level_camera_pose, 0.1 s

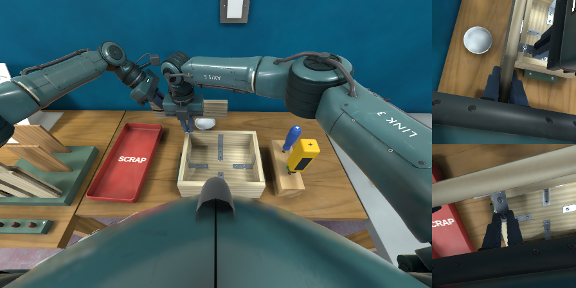R -93 423 399, 0 100 0, 100 0 -2, 10. L -163 389 466, 57 82 0, -1 2 -100, 15. Base. Head 0 52. Camera 1343, 0 79 62, 100 0 0
R477606350500600500600500498010 L459597367557582500499502400015 B500500500 E500500

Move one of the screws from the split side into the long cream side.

R477606350500600500600500498000 L459597366557582500499501400000
